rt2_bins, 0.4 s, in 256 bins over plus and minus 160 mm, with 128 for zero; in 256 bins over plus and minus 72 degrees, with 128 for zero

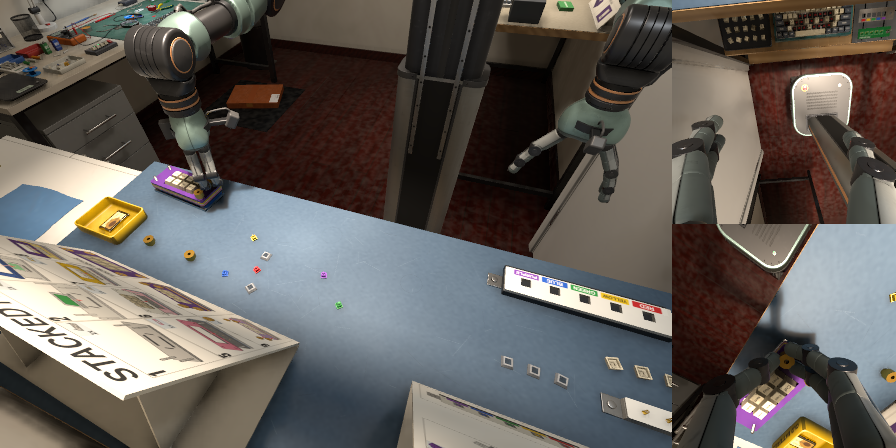R 373 -356 46, 0 0 -100, 80 61 0, 6, tips 0 -13 145, 12 9 147, -12 12 147. L 173 263 62, -1 -1 -100, -13 -99 1, 126, tips 0 75 145, 12 -74 147, -12 -74 147. Base. Camera 749 74 471, -61 -27 -75, -37 93 -3

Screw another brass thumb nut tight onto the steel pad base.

0 128 131 128 128 128 42 255 128 125 130 128 131 129 128 130 129 128 128 128 128 128 128 0 128 128 128 128 128 128 128 128 128 128 128 128
